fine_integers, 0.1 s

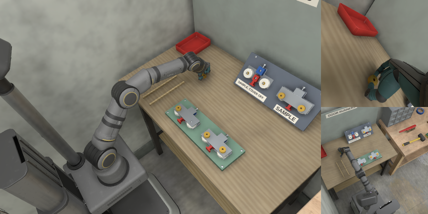R 668 71 4, 0 -1 -100, 97 26 0, 10, tips 15 22 91, 15 54 92, 6 37 58. Base. Camera 102 -608 891, 25 59 -77, 80 -57 -17
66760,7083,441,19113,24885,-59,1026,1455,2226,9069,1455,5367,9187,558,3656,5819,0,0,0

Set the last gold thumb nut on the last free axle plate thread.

66745,7044,1289,19115,24889,-69,0,1426,2853,8831,1570,4434,8769,558,3656,5519,1,2,0
